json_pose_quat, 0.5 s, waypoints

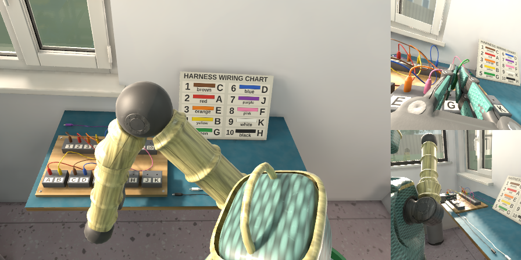R 632 -165 94, 49 -87 1, -87 -49 -1, 11. Base. Camera 105 245 931, 37 -62 -69, -81 -58 10
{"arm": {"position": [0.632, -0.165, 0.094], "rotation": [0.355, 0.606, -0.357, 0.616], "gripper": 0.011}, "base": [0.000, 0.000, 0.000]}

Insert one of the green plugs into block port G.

{"arm": {"position": [0.631, -0.165, 0.081], "rotation": [0.356, 0.607, -0.357, 0.615], "gripper": 0.000}, "base": [0.000, 0.000, -0.001]}
